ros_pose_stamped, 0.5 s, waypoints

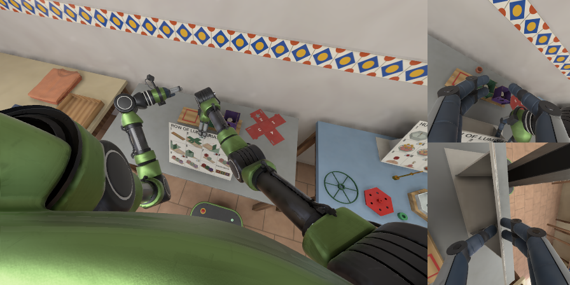R 499 190 252, -49 2 -87, -87 2 49, 5, tips 0 -11 145, 12 11 148, -12 11 146. L 581 346 447, 82 -20 -54, 13 -85 51, 33, tips 0 26 145, 12 -24 146, -12 -24 146. Base. Camera 93 20 1018, 43 12 -90, 27 -96 0
right_pose: {position: {x: 0.4991, y: 0.1896, z: 0.2521}, orientation: {x: 0.673, y: -0.694, z: -0.184, w: 0.175}}
right_gripper: {position: 0.0052}
right_thumb: {thumb_x: 0.0000, thumb_y: -0.0115, thumb_z: 0.1446}
right_index: {index_x: 0.0115, index_y: 0.0108, index_z: 0.1478}
right_middle: {middle_x: -0.0115, middle_y: 0.0109, middle_z: 0.1464}
left_pose: {position: {x: 0.5810, y: 0.3456, z: 0.4467}, orientation: {x: 0.858, y: 0.180, z: 0.435, w: 0.207}}
left_gripper: {position: 0.0327}
left_thumb: {thumb_x: 0.0000, thumb_y: 0.0257, thumb_z: 0.1454}
left_index: {index_x: 0.0115, index_y: -0.0242, index_z: 0.1461}
left_middle: {middle_x: -0.0115, middle_y: -0.0240, middle_z: 0.1464}
base: {forward: 0.0000, left: 0.0000, turn_left: 0.000}

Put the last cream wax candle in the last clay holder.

right_pose: {position: {x: 0.5004, y: 0.1893, z: 0.2521}, orientation: {x: 0.674, y: -0.694, z: -0.184, w: 0.174}}
right_gripper: {position: 0.0409}
right_thumb: {thumb_x: 0.0000, thumb_y: -0.0295, thumb_z: 0.1456}
right_index: {index_x: 0.0115, index_y: 0.0296, index_z: 0.1459}
right_middle: {middle_x: -0.0115, middle_y: 0.0290, middle_z: 0.1465}
left_pose: {position: {x: 0.5818, y: 0.3457, z: 0.4464}, orientation: {x: 0.858, y: 0.180, z: 0.434, w: 0.207}}
left_gripper: {position: 0.0326}
left_thumb: {thumb_x: 0.0000, thumb_y: 0.0260, thumb_z: 0.1449}
left_index: {index_x: 0.0115, index_y: -0.0241, index_z: 0.1462}
left_middle: {middle_x: -0.0115, middle_y: -0.0250, middle_z: 0.1466}
